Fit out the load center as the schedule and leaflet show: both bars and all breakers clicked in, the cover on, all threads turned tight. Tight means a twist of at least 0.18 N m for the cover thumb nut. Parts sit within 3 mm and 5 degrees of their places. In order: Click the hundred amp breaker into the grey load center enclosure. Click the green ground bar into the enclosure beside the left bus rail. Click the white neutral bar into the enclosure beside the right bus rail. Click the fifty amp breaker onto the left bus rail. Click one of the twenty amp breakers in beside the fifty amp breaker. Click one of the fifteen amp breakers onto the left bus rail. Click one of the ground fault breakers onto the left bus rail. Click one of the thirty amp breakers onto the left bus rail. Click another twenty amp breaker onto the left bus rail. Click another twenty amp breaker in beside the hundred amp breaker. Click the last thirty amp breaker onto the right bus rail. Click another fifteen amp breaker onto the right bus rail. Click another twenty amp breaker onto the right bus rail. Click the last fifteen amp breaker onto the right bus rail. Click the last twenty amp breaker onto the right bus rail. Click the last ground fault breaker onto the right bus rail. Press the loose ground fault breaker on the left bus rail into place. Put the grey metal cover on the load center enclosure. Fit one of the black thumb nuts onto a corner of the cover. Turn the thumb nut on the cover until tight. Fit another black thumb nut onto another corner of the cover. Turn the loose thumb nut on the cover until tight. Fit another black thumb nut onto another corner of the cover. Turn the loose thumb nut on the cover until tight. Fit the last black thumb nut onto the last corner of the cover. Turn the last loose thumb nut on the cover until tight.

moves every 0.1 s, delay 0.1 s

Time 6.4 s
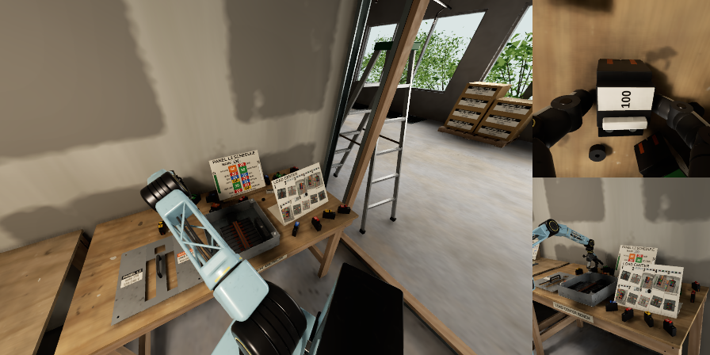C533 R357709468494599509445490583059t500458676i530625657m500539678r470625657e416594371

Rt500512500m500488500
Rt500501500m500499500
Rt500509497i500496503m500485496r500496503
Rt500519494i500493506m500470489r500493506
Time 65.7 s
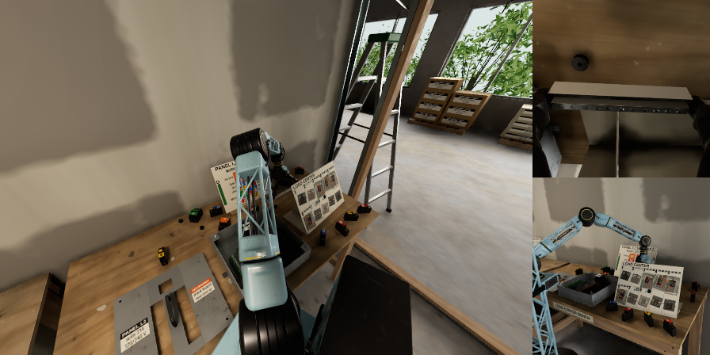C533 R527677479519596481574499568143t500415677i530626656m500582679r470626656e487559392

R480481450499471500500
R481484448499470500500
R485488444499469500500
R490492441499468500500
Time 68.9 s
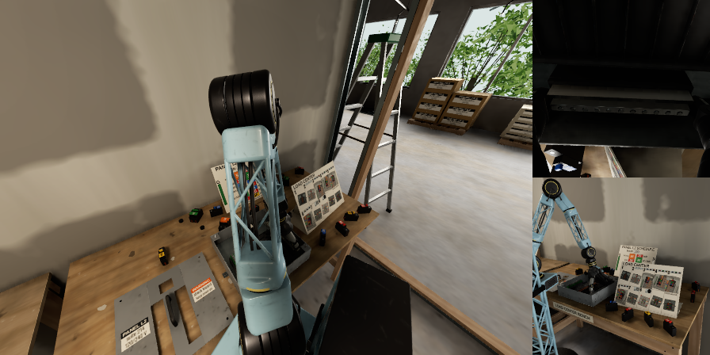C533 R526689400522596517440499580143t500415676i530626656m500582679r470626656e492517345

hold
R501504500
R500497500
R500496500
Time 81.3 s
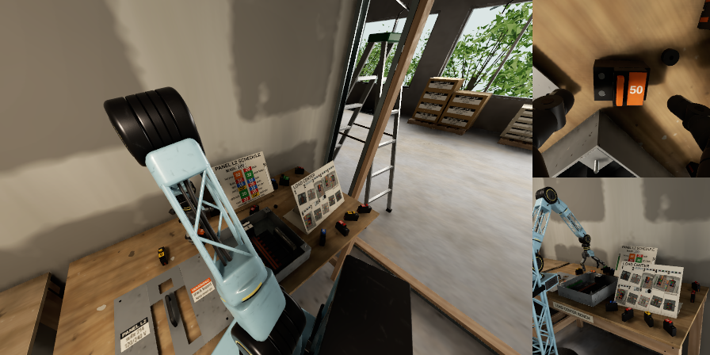C533 R414680404501599511509489599103t500436676i530624657m500562678r470624657e452523332

hold
hold
R500511500t500503500m500499500
R500522501t500506500m500495500
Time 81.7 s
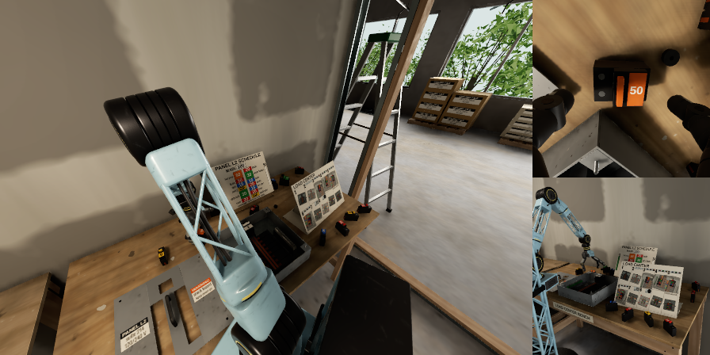C533 R414680404501599511509489599103t500436676i530624657m500562678r470624657e452523332

R500529502500501499500
R500526503m500495500
R500520502m500495500
R501514502
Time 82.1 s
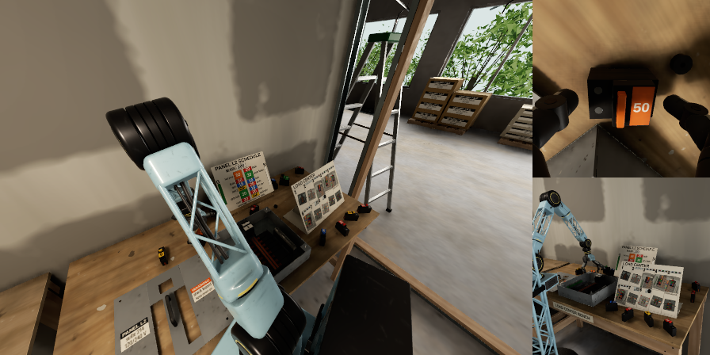C533 R414691405502599510510490599093t500441676i530624657m500557678r470624657e447528337

R500507501t500502500m500497500
Rt500503500
Rt500499500
Rt500504500i500498502m500490499r500498502
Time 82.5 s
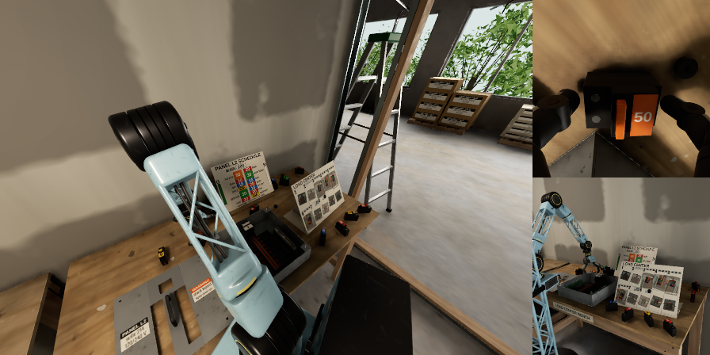C533 R414694405502599511510489599088t500443676i530624657m500554678r470624657e445530339

Rt500501500i500500499m500498500r500501500
Rt500504500m500497500
Rt500506500i500501499m500497500
Rt500509500m500492500
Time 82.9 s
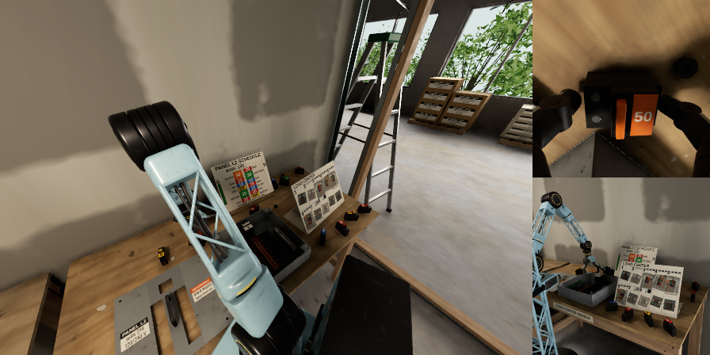C533 R414694405501599511510489599082t500444676i530621660m500550678r470625657e445530339

Rt500511500m500489500r500501499
Rt500512500m500501500
Rt500506499i500501499m500491499r500501499
Rt500515498i500498502m500474495r500498502
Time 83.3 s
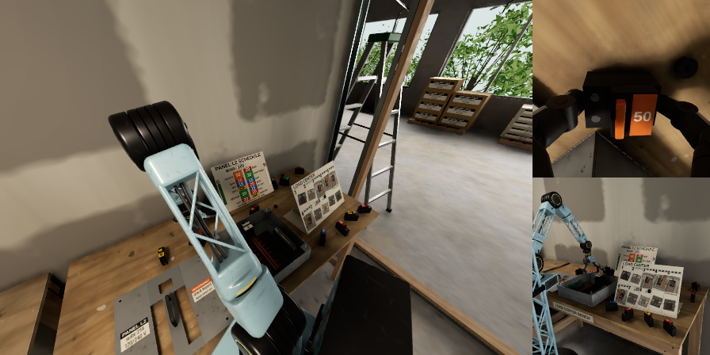C533 R414694405501599511510489599073t500452676i530623659m500548678r470623658e445530339

Rt500523495i500494505m500456488r500494505
Rt500526494i500492507m500455486r500491507
Rt500528494i500491507m500455486r500491507
Rt500528493i500493505r500494505
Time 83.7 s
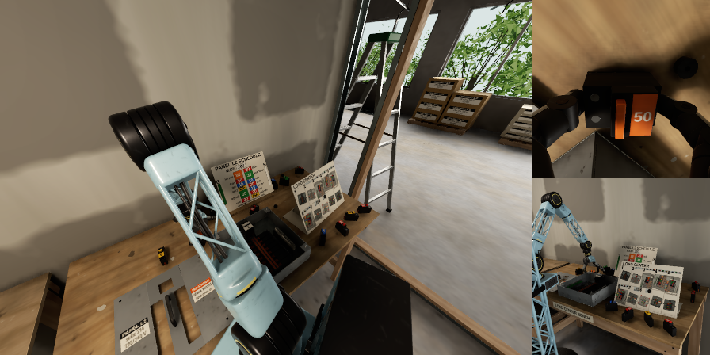C533 R414694405501599510510489599069t500452676i530616665m500545678r470614666e445530339

Ri500495504r500497502
Ri500496502
Ri500497502r500498501
R501497500r500497502
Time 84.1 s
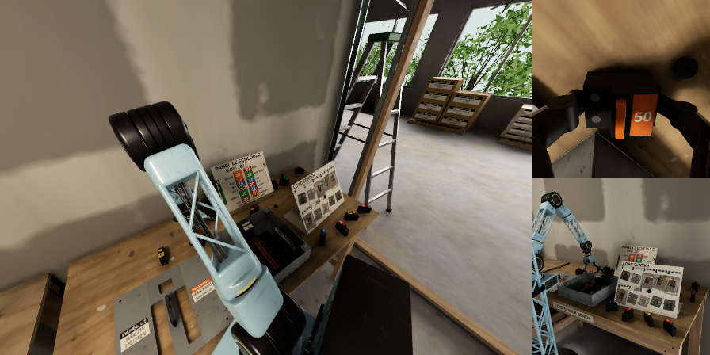C533 R414694405501599510510489599069t500453676i530607671m500545678r470609670e445530339

R501483500
R503467499500502500500r500496502
R511451496500508500500r500499501
R522445492500513500500
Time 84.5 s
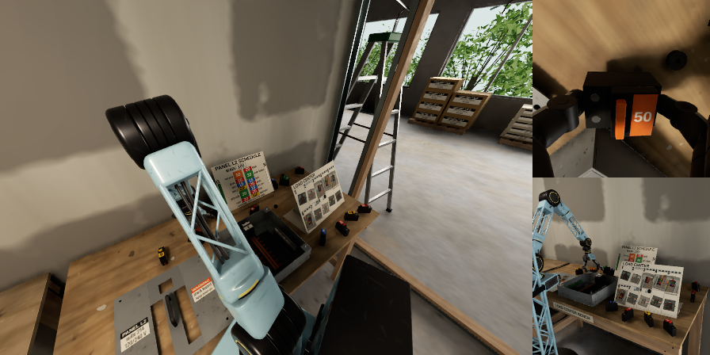C533 R415685405502599510512489599069t500452676i530605672m500545678r470604672e448527336

R534447489500517500500r500499501
R543454486500518500500r500502499
R552465484500520499500
R557474482499521499500
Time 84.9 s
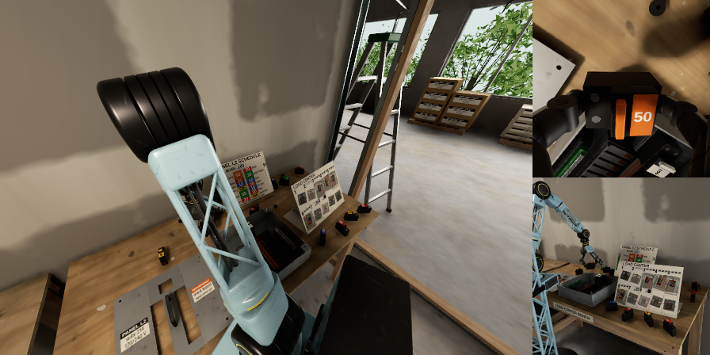C533 R430665400503599510535489593069t500452676i530605672m500545678r470605672e462515322

R560486481499522499500
R562497481499522499500
R561510481500521499500
R559520481500520499500
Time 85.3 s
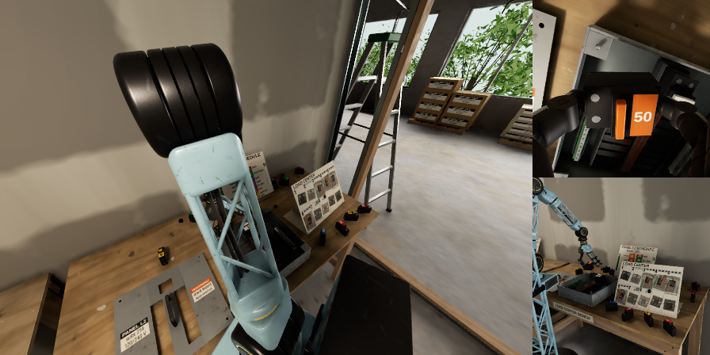C533 R454661392506599508561490578069t500452676i530605672m500545678r470606672e477509312

R556527482500518499500
R550530484499515499500
R535530489500511499500
R518527494500506499500
